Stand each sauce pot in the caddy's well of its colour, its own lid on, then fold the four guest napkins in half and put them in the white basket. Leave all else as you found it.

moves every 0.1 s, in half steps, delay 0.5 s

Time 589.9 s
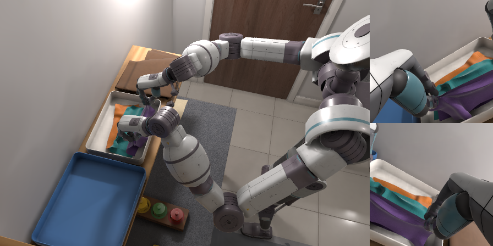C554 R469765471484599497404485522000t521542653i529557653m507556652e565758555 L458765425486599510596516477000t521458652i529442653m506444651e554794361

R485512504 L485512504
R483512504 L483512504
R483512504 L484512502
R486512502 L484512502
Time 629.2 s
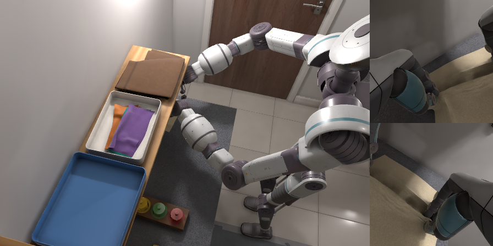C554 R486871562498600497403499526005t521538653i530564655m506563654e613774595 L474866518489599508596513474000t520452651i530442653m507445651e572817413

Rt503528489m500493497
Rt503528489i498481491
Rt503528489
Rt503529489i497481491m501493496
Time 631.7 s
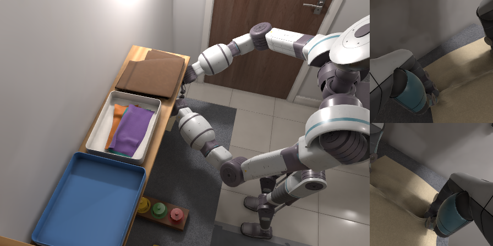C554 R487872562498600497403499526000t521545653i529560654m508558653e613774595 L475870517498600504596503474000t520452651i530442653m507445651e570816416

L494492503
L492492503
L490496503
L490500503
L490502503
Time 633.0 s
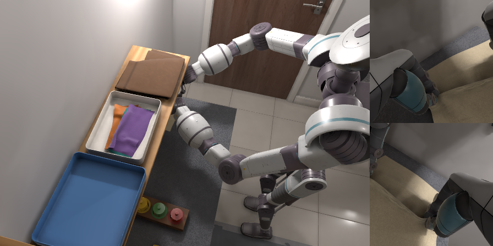C554 R487872562498600497403499526000t521545653i529560654m508558653e613774595 L471869518497600504596504474000t520452651i530442653m507445651e568814418

Lt500517502i498477501m500478503
Lt500516503i500483502m500485501
Li499489501m500488501
Li499495500
hold
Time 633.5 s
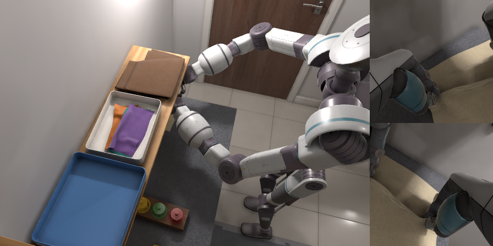C554 R487872562498600497403499526000t521545653i529560654m508558653e613774595 L471869518497600504596504474000t521452651i532440654m506439652e568814418

hold
hold
hold
hold
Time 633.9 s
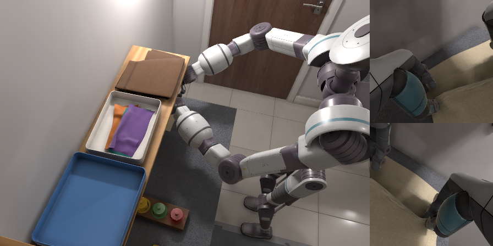C554 R487872562498600497403499526000t521545653i529560654m508558653e613774595 L471869518497600504596504474029t521468653i530418655m506418654e568814418

hold
hold
L500498500
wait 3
L498500502
hold
hold
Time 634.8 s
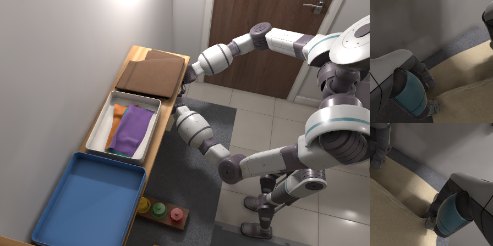C554 R487872562498600497403499526000t521545653i529560654m508558653e613774595 L471869518497600504596504474032t521469653i530416655m506416655e568814418

L500500500
hold
hold
hold
L500502500
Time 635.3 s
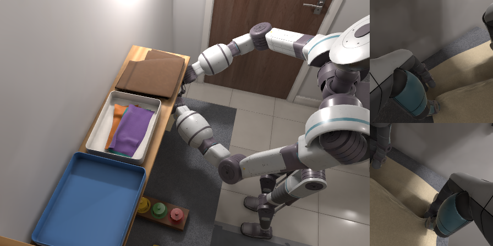C554 R487872562498600497403499526000t521545653i529560654m508558653e613774595 L471868519497600504596504474032t521469653i530416655m506416655e568814418

L500504502500500498500
L500504502
L500506504
L500508504
L500508502498500498500
L500508500
L500510500500500498500
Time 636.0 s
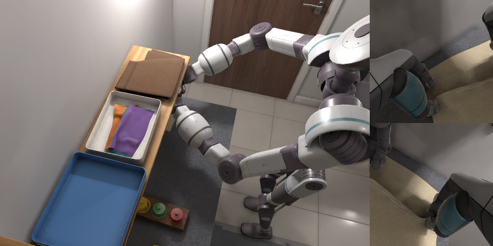C554 R487872562498600497403499526000t521545653i529560654m508558653e613774595 L471869519498600504596503474032t521469653i530416655m506416655e568814418

L500510500
L500508502
L500506502
hold
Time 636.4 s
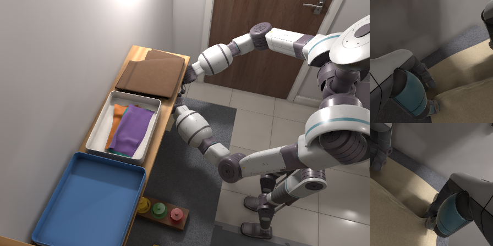C554 R487872562498600497403499526000t521545653i529560654m508558653e613774595 L471870519499600504596502474032t521469653i530416655m506416655e568813419

hold
L500502500
L500504500
L498506500
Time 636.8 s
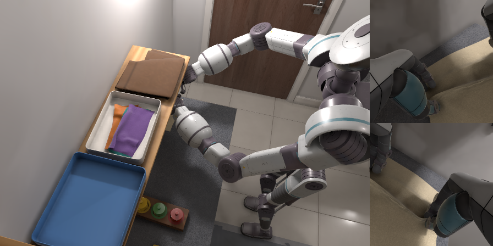C554 R487872562498600497403499526000t521545653i529560654m508558653e613774595 L471872519499600504596502474032t521468653i530416655m506416655e568813420

hold
hold
L500506502498500498500
L500506502498500496500
hold
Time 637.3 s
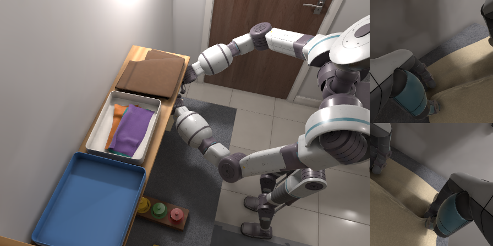C554 R487872562498600497403499526000t521545653i529560654m508558653e613774595 L471872519499600504596502474032t521468653i530416655m506416655e568813420

hold
Lt501496500i500502500m500501500
Lt501493500i500506500m500505500
hold
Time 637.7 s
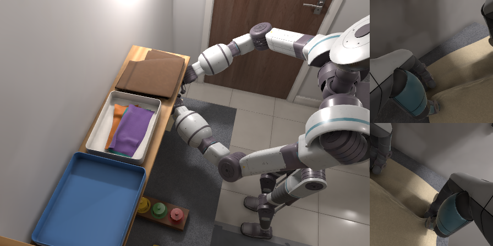C554 R487872562498600497403499526000t521545653i529560654m508558653e613774595 L471872519501600504596500474032t521469653i530416655m506416655e568813420

Lt500493500i500506500m500505500
Lt500494500i500506500m500505500
Lt500493499i500506500m500505500
Lt500492499i500506500m500505500
Lt500492499i500506500m500505500
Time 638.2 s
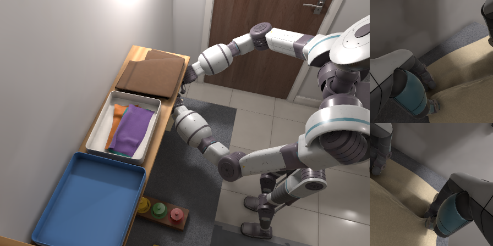C554 R487872562498600497403499526000t521545653i529560654m508558653e613774595 L472872519501600504596500474027t521466654i530420655m506418654e568813421

Li500506500m500505500
Lt500495500i500507499m500505500
Lt500496500i500508499m500505500
Lt500495500i500508499m500505500
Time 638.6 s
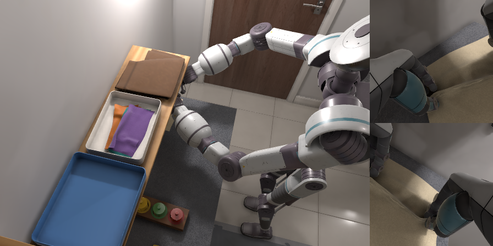C554 R487872562498600497403499526000t521545653i529560654m508558653e613774595 L472872519502600504596499474017t521462654i530426655m506424654e568813421

Lt500494500m500506500
Lt500499500i500504499m500506500
Lt500499499m500506499
L500508498t501488497i499508497m500503498
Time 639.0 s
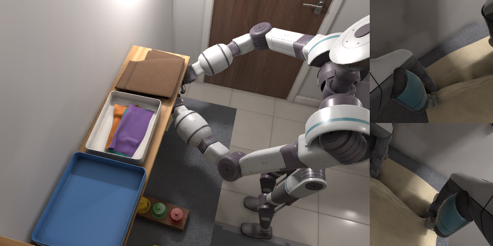C554 R487872562498600497403499526000t521545653i529560654m508558653e613774595 L471872519501600504596500474003t521455654i530433655m506430655e568813421

Lt502476492i499515494m501505496
Lt504465487i498522491m501508495
Lt505464485i498525489m501510495
hold
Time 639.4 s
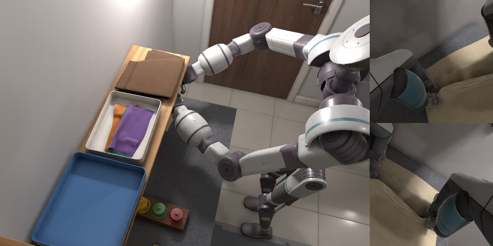C554 R487872562498600497403499526000t521545653i529560654m508558653e613774595 L471872519501600504596500474000t521455655i530436655m506435656e568813421

Li496521490
hold
Li497522490
hold
hold
